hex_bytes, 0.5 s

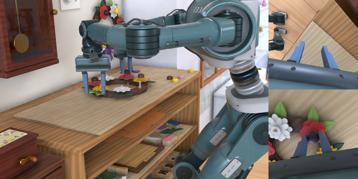R -56 420 1773, 0 100 1, 87 0 50, 30. L -147 347 1185, 0 100 0, -100 0 6, 46. Base. Camera 492, -1 28 96, 100 4 0

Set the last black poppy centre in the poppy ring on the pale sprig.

7FF7F9828800800800FFF80080080080080080095C800800800
